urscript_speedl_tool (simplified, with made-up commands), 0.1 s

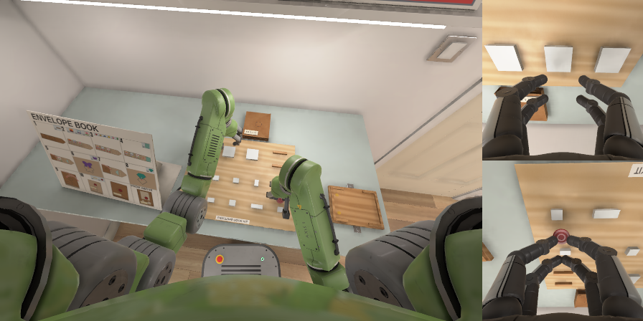R 138 627 229, 3 98 20, -99 0 13, 12, tips 18 -14 145, 18 14 145, -18 4 146, -18 -8 146. L -56 619 460, 3 97 25, -99 0 14, 48, tips 19 32 147, 18 -32 147, -18 -32 147, -18 32 147. Base. Head 0 60. Camera 691, 0 87 50, 100 0 0

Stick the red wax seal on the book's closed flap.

right: speedl(in_tool([-0.230, 0.068, 0.045, 0.00, 0.00, 0.00]), a=5)
right: rq_move(255)
right: set_thumb([0.000, 0.000, 0.000])
right: set_index([0.000, -0.019, -0.007])
right: set_middle([0.000, -0.019, -0.003])
right: set_ring([0.000, 0.011, -0.007])
left: speedl(in_tool([-0.004, 0.003, 0.005, 0.00, 0.00, 0.00]), a=5)
left: rq_move(157)
left: set_thumb([0.000, 0.000, 0.000])
left: set_index([0.000, 0.000, 0.000])
left: set_middle([0.000, 0.000, 0.000])
left: set_ring([0.000, 0.000, 0.000])
set_base([0.000, 0.000, 0.00])
set_head([0.00, 0.00])
